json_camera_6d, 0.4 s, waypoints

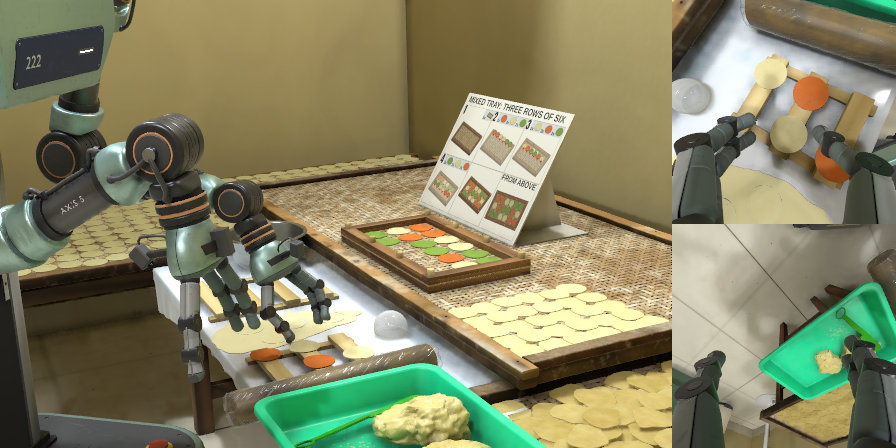R -134 137 1109, 24 95 21, 28 -27 92, 126, tips 0 -75 146, 12 74 147, -12 74 147. L -53 167 1606, 47 88 -1, -64 34 -69, 63, tips 0 40 146, 12 -39 146, -12 -39 147. Base. Camera 653, -5 -96 -27
{"right": {"position": [-0.134, 0.137, 1.109], "rotation": [-0.931, 0.162, 0.327, 0.276, -0.272, 0.922], "gripper": 0.126, "thumb": [0.000, -0.075, 0.146], "index": [0.012, 0.074, 0.147], "middle": [-0.012, 0.074, 0.147]}, "left": {"position": [-0.053, 0.167, 1.606], "rotation": [0.601, -0.334, -0.727, -0.644, 0.337, -0.687], "gripper": 0.063, "thumb": [0.000, 0.040, 0.146], "index": [0.012, -0.039, 0.146], "middle": [-0.012, -0.039, 0.147]}, "base": [0.000, 0.000, 0.000]}

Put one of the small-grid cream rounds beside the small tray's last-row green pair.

{"right": {"position": [-0.133, 0.137, 1.109], "rotation": [-0.933, 0.155, 0.325, 0.276, -0.271, 0.922], "gripper": 0.126, "thumb": [0.000, -0.075, 0.146], "index": [0.012, 0.074, 0.147], "middle": [-0.012, 0.074, 0.147]}, "left": {"position": [-0.054, 0.185, 1.608], "rotation": [0.600, -0.335, -0.727, -0.645, 0.335, -0.687], "gripper": 0.063, "thumb": [0.000, 0.041, 0.146], "index": [0.012, -0.038, 0.147], "middle": [-0.012, -0.039, 0.147]}, "base": [0.000, 0.000, 0.000]}
